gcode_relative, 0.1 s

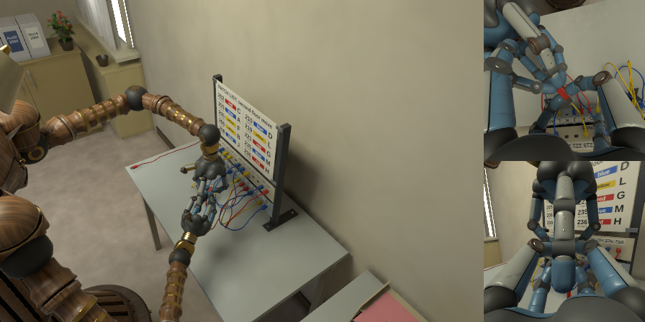R 666 6 1024, 67 67 31, 65 -35 -67, 3, tips 0 -11 177, 11 0 177, 0 11 177, -12 0 177. L 685 26 1027, -5 -4 -100, -70 71 1, 11, tips 0 15 161, 116 0 177, -1 -15 161, -120 0 176. Base. Camera 374 -920 2049, 33 68 -65, 91 -42 2

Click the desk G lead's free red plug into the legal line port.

T1 G91 G1 X0.0 Y0.0 Z0.0 A0.0 B0.0 C0.0 S0.0
T1 M100 (middle) -0.1 -0.9 0.0
T1 M100 (ring) 2.0 0.0 -1.0
T2 G91 G1 X0.0 Y0.0 Z0.0 A0.0 B0.0 C0.0 S13.0
T2 M100 (middle) -0.1 -1.3 0.3
